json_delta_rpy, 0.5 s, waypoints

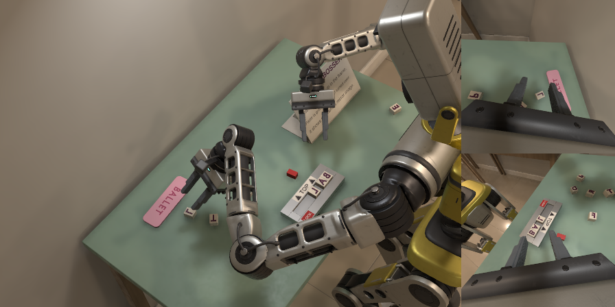R 360 4 130, -46 57 -68, 78 63 0, 44. L 504 342 138, 32 61 -72, 93 -36 10, 44. Base. Camera -185 870 1445, 42 -42 -80, -79 -61 -9

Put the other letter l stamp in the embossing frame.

{"right": {"position": {"x": 46.7, "y": -73.7, "z": 42.6}, "rotation": {"roll": -0.9, "pitch": -0.6, "yaw": -43.5}}, "left": {"position": {"x": 37.0, "y": -14.2, "z": -72.2}, "rotation": {"roll": -13.3, "pitch": 11.0, "yaw": 28.4}}, "base": {"forward": -0.3, "left": -0.1, "turn_left": 0.0}}
